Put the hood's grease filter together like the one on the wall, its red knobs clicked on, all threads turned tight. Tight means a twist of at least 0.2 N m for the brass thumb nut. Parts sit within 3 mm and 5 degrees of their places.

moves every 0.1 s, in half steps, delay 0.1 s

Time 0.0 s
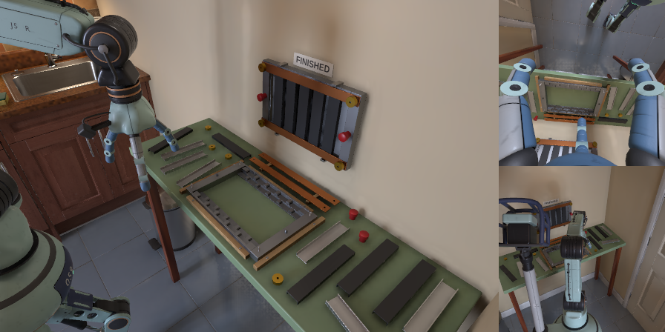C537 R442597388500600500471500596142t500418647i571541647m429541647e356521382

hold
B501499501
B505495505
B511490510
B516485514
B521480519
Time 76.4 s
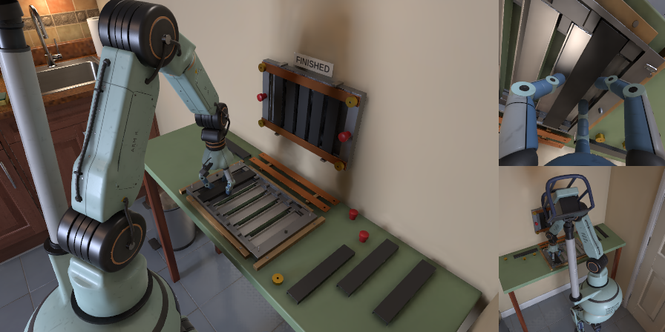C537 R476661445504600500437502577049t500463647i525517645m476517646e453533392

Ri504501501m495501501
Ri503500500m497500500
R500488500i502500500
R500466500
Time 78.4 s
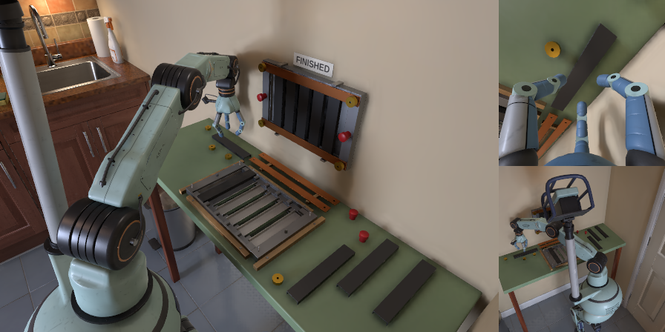C537 R479651516500600499577501563053t500465647i530517646m470517646e456574433

hold
hold
hold
hold
R497514501t500496499i504502500m496502500
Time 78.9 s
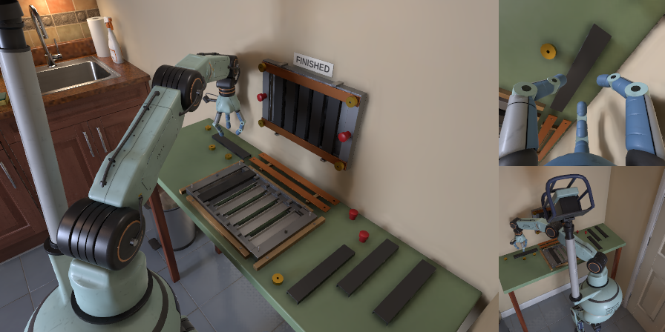C537 R479651516500600500579500562053t500465647i530517646m470517646e456575434

R496530502
R496538502
R497538501498500499500t500499500
R498534499
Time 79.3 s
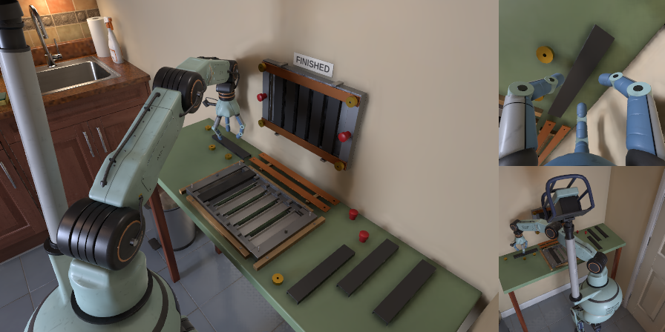C537 R479656517500600500579500562061t500461646i533519646m467519646e456577435

R500530500
R500522500
R500518500
R500512500
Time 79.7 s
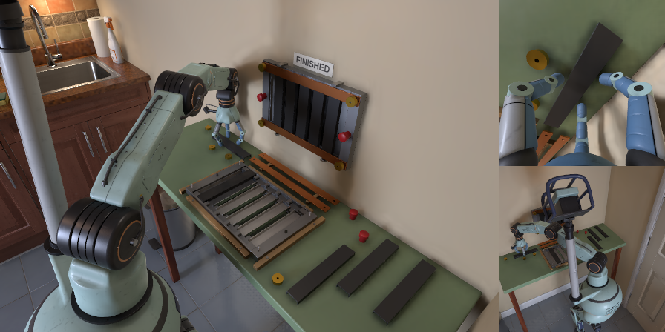C537 R478663517500600499579500562062t500461646i533519646m466520646e456579436

hold
hold
Rt500504500i496498500m504498500
hold
Rt500505500m504498500
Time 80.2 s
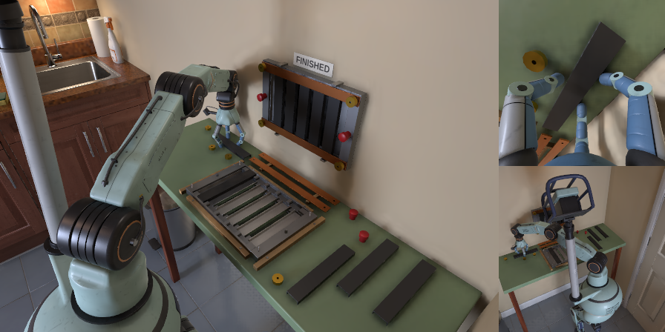C537 R479664517500600500579500562059t500463646i532519646m468519646e456580436

Rt500504500i497498500m504498500
Rt500504500i497498500m504498500
Rt500504500i497498500m504498500
Rt500499500i501500500m504497500
Rm504497500
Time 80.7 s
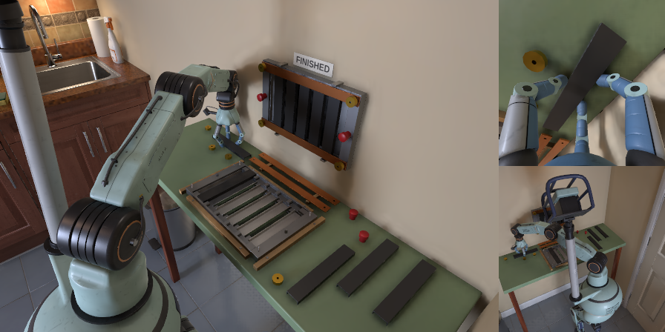C537 R479664517500600500579500562050t500466647i529517646m473517647e456580436

Rm504497500
Rm504497500
Rt500504499i497498499m503498499
Rt500508498i492496498m506496497
R500498500t500508498i491495498m507495497
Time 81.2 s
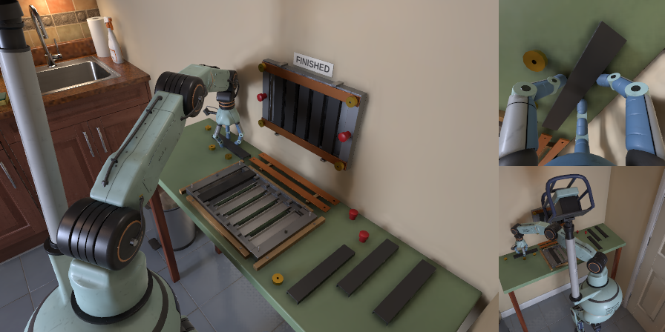C537 R479664517501600499579500562049t500465647i530517646m475515647e456580436

R500480500t500508498
R501458496500498500500i496496499m505494498
R500438481500490500500t500508498i499496499m504494498
R501430462500478500500
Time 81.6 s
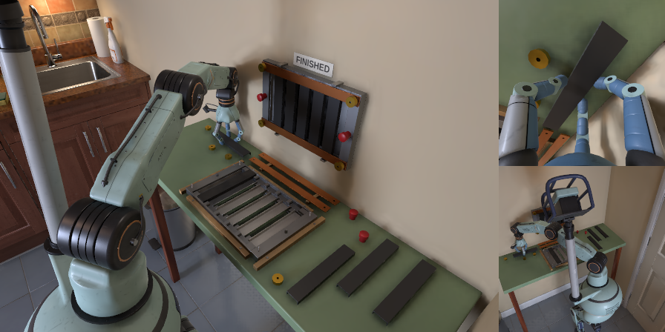C537 R479660516500600499578500562042t500467646i524515645m478515646e456578435

R504450436500464500500
R505482412499454502500t500507498i499495499m503493498
R504496402499450502500
R503498404499448502500i496497499m505495498
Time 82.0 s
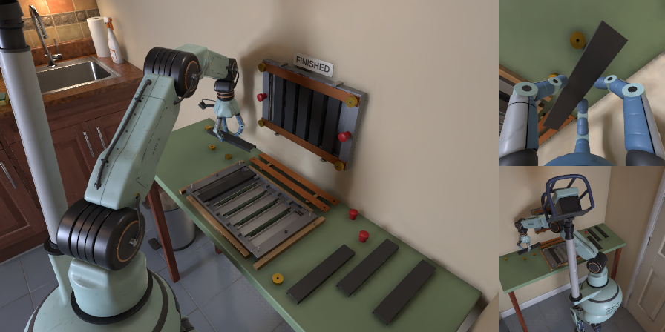C537 R479650501500600500557500582043t500467646i524515645m478515646e456556421

R504498402498448499500
R503500404498448499500
R503500404497448501500
R505498405497448501500
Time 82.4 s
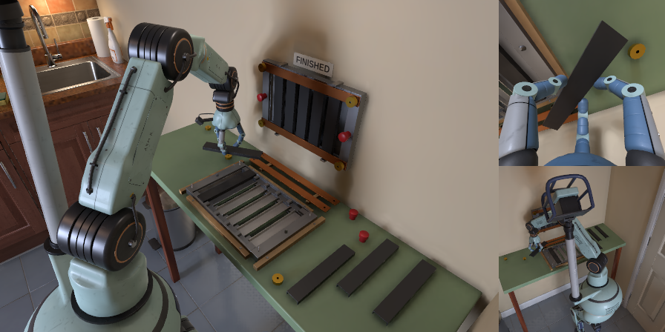C537 R480650479501600500520500598041t500467646i523515645m479515645e455542407

R505498405499450502500
R505500405499450502500
R503498404498448499500i499496499m503494498
R503498404498446499500
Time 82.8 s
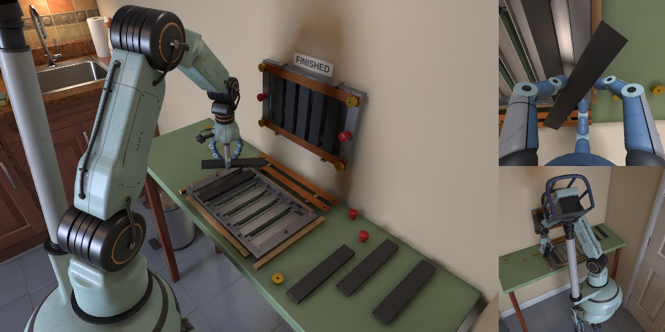C537 R481650459500600500482499598041t500467646i523515645m479515645e454534393

R505498405497448501500
R505502408497450501500i497497499m504495498
R503516423498458499500
R503528445498470499500
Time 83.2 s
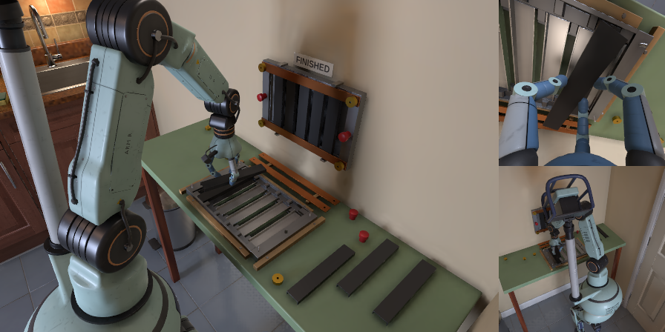C537 R482651438500600500446500584041t500467646i523515645m479515645e451528382

R503532471497482501500
R501528491
R498516499
hold
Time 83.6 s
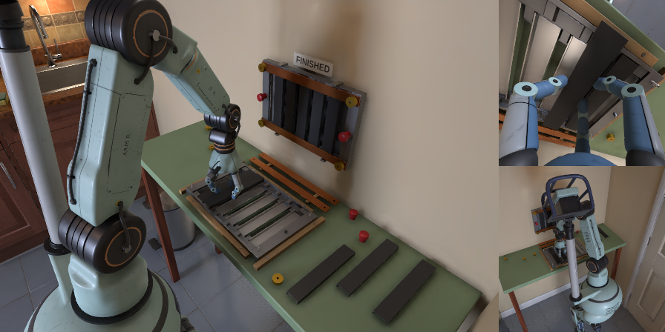C537 R482657433500600499437501578041t500467646i523515645m479515645e453529384

hold
hold
hold
R502500504
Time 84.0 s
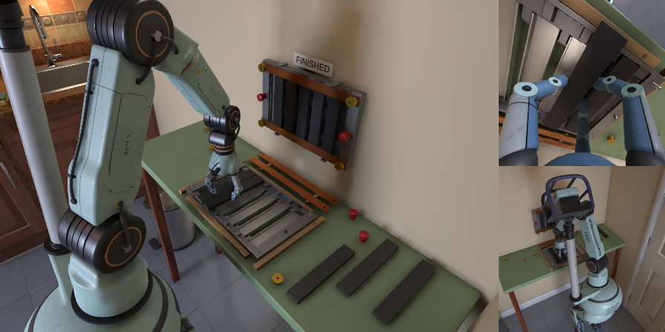C537 R482657433500600499437501578041t500467646i523515645m479515645e453529384

R506500506499500497500
R507502507
R508502510498500496500
R508500510498500496500
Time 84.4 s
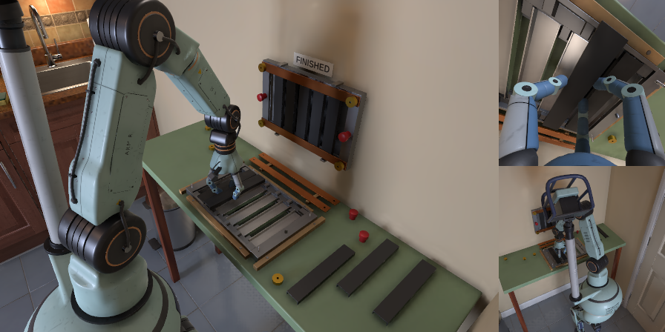C537 R483658434501600499437502578041t500467646i523515645m479515645e453530385

R506502506
R502504501
R502506501
R502508501
